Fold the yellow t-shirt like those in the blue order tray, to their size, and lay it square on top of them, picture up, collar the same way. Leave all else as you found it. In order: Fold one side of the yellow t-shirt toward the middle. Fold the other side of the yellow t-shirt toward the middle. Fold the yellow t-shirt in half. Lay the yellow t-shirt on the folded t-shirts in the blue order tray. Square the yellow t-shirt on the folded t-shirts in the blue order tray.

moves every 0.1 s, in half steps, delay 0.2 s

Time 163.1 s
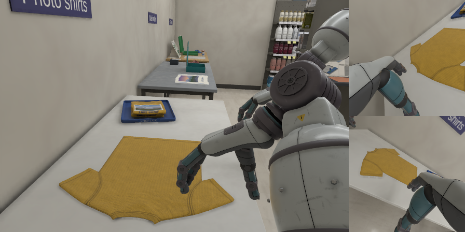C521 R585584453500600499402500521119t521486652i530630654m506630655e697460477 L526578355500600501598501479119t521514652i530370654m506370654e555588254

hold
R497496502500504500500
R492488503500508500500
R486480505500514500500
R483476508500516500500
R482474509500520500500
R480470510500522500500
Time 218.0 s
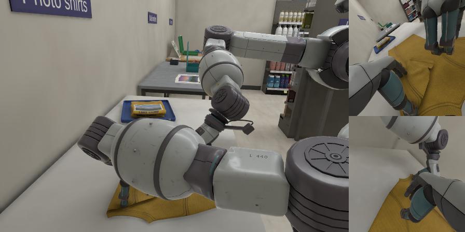C521 R516610398501600500405501467039t521529653i530588654m506588654e545516516 L470616402500600500482500402101t521503653i529381655m506381654e555551319

R500524500
hold
hold
hold
hold
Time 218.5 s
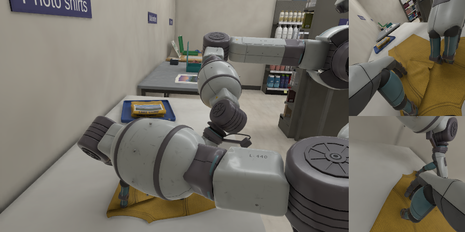C521 R516616397501600500405501467039t521529653i530588654m506588654e545520515 L470616402500600500482500402101t521503653i529381655m506381654e555551319

R500502500
R500506500
hold
R500506500
R500506500
R500508500
R500506500
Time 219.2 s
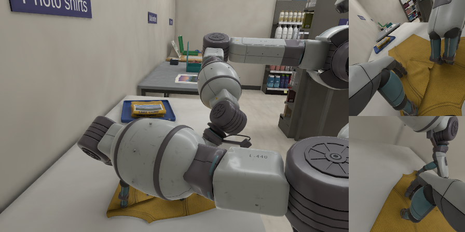C521 R516617397501600500405501467039t521529653i530588654m506588654e545521515 L470616402500600500482500402101t521503653i529381655m506381654e555551319

R500504500
R500504500
R498506501
hold
hold
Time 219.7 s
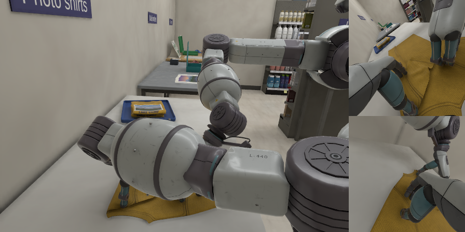C521 R516618397501600500405501467039t521529653i530588654m506588654e545522515 L470616402500600500482500402101t521503653i529381655m506381654e555551319

R500506500i500500501
Rm500500501
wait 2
L494500499500502500500
L490500500500504500500
L486502501500506500500
L486502501
L487502500500504500500
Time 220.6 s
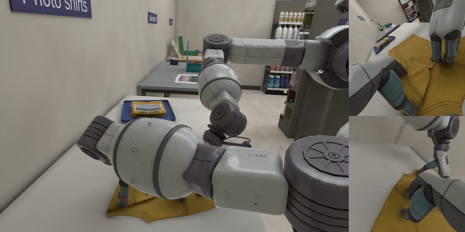C521 R516618397500600500405500468038t521529653i530587655m506587655e545522515 L468616402500600500480500402101t521503653i529381655m506381654e554551321

L487500500500506500500
L487502500
L486500501500504500500
L486502501500504500500
R500504500m500500499 L486500501500506500500
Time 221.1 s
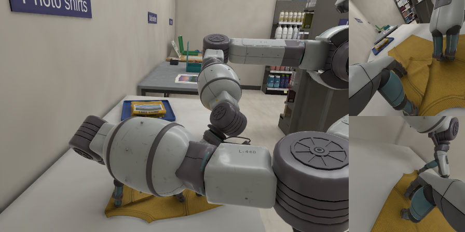C521 R516618397500600500405500468038t521529653i530587655m506587655e545522515 L465616402500600501476501403101t522503653i529381655m506381654e552551325

hold
R498506501i500501499
hold
Rm500500501
hold
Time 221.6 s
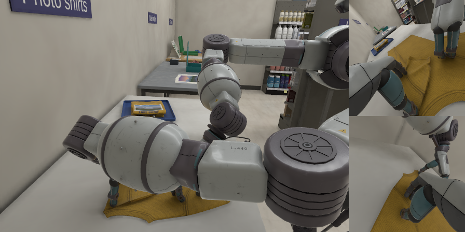C521 R516618397500600500405500467038t521528653i530587654m506587654e545522515 L464616402500600501473501404101t521503653i529381655m506381654e551551327

Ri500502500m500501500
Rt500505499i500499500m500499499
Rt500507499i500497500 L497502500
Rm500498500
Rt501505499
Rt500502500
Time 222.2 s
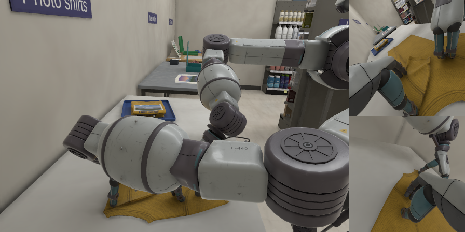C521 R516618397501600500405501467032t521534652i530586654m506587654e545522515 L463616402500600501473501404101t522503653i529381655m506381654e550551327

Rt500500501
R503506500t500498500
Rt500498500
hold
R500506500t500498501i500500501
Rt500498501
Ri500501500
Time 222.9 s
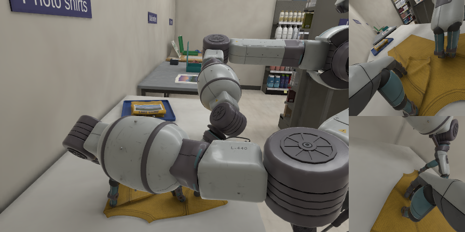C521 R516618397500600500405500468031t521534653i530586654m506586654e545522515 L463616402500600501473501404101t522503653i529381655m506381654e550551327

Ri500501500
L497502500
L494502499500502500500
L490502500500504500500
R500504500 L487502502
L485502504497504500500
R500506500 L487502502497504500500
L487500502500504500500
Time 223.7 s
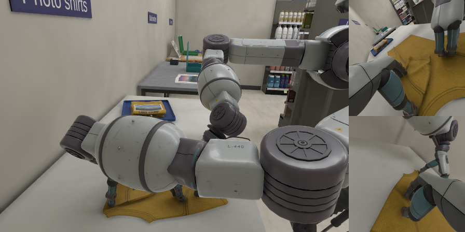C521 R516618397501600500405501468031t521534653i530586654m506586654e545522515 L462616403500600501472501404101t522503653i529381655m506381654e549551331

L488502501500504500500
L487502500500504500500
hold
R501506502 L496502501
hold
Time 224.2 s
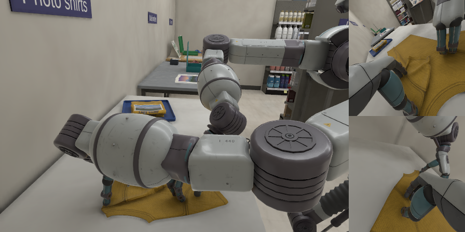C521 R516618397500600500405500468031t521534653i530586654m506586654e545522515 L459616403500600501468501405101t522503653i529381655m506381654e547551335

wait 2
R501492502 L498490501
R501478504 L500478500498498501500
R499468506501502502500e502474506 L500470500498496501500e500480487
R500468507t500496500m500501500e502474506 L502472499500494500500
R502480503t500495500i500501500m500502500e501484502 L500480500500496500500t500502500i500498500m500498500
